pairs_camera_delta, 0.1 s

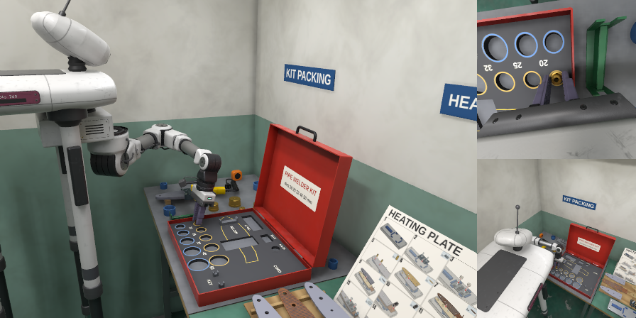R -153 226 1374, -23 96 18, -48 -27 84, 23. Base. Camera 676, 1 -95 -30

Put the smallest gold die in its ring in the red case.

position x=+0 y=+2 z=+0 rotation rx=-0.1 ry=+0.0 rz=-0.1 grip=+11 | base forward=+0 left=+0 turn_left=+0.0
